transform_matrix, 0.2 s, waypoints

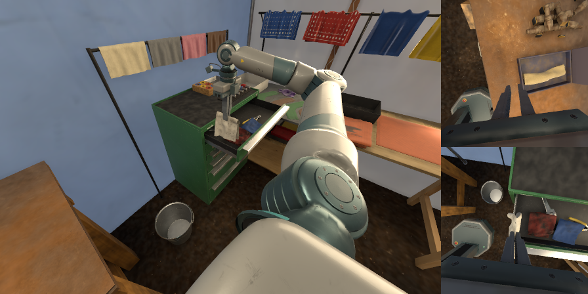R 464 -572 219, 0 0 -100, 0 -100 0, 4. L 449 528 221, 21 0 -98, 98 0 21, 20. Base. Head -52 42. Camera 105 -66 592, 46 -58 -67, -79 -62 0
right matrix: 1.000 0.001 0.002 0.464 0.001 -1.000 0.002 -0.572 0.002 -0.002 -1.000 0.219; gripper: 0.004
left matrix: -0.003 0.978 0.210 0.449 1.000 0.003 -0.001 0.528 -0.002 0.210 -0.978 0.221; gripper: 0.020
base: 0.000 0.000 0.000
head: -0.908 0.734

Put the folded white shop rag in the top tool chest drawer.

right matrix: 1.000 0.001 0.002 0.466 0.001 -1.000 0.009 -0.562 0.002 -0.009 -1.000 0.208; gripper: 0.005
left matrix: -0.003 0.978 0.210 0.449 1.000 0.004 -0.002 0.528 -0.003 0.210 -0.978 0.221
head: -0.906 0.734
